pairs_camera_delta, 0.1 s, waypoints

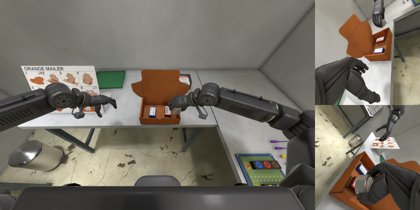R 105 23 568, 3 36 93, -99 -13 8, 45, tips 14 11 105, 18 69 105, 3 69 105, -10 64 102, -23 65 92. L -249 30 528, -1 62 79, -70 55 -44, 66, tips 12 0 105, 18 -79 105, 3 -78 105, -11 -79 102, -23 -80 90. Base. Head 0 52. Camera 1449, 0 -62 -78

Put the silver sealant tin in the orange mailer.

R: position x=-69 y=-19 z=+25 rotation rx=+6.4 ry=-1.8 rz=-3.1 grip=-14 thumb thumb_x=+1 thumb_y=+18 thumb_z=-3 index index_x=+0 index_y=-11 index_z=-2 middle middle_x=+1 middle_y=-6 middle_z=-1 ring ring_x=+0 ring_y=-2 ring_z=-1 little little_x=+0 little_y=+0 little_z=+0 | L: position x=+0 y=+1 z=-1 grip=+1 thumb thumb_x=+0 thumb_y=+0 thumb_z=+0 index index_x=+0 index_y=+0 index_z=+0 middle middle_x=+0 middle_y=-1 middle_z=+1 ring ring_x=+0 ring_y=+0 ring_z=+0 little little_x=+0 little_y=+0 little_z=+0 | base forward=+0 left=+0 turn_left=+0.0 | head pan=+0.6 tilt=-0.4
